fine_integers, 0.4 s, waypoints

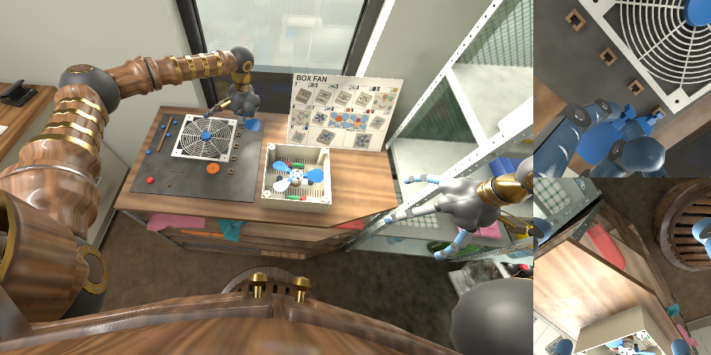R 366 -420 213, 9 15 -99, -25 96 12, 195, tips 0 -110 179, 109 0 179, 0 109 179, -109 0 179. L 766 174 110, 1 8 -100, -8 99 8, 106, tips 0 151 152, 16 0 182, 0 26 114, -14 0 181. Base. Head 6 60. Camera 102 5 820, 49 5 -87, 10 -100 0
36578,-41952,21282,-3808,30058,2057,19540,0,-10961,17892,10943,1,17897,5,10946,17896,-10940,3,17898,76556,17441,11027,-1242,31270,1280,10587,0,15127,15217,1561,-26,18151,5,2580,11377,-1449,12,18079,0,0,0,980,10501

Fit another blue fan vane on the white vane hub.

36605,-42013,21244,-3809,30061,2036,19540,0,-10955,17894,10935,1,17901,5,10935,17900,-10935,3,17900,70429,8922,13519,-8251,30433,623,10579,0,15080,15215,914,-85,17893,5,2585,11352,-927,11,17806,-5,-16,0,957,10504
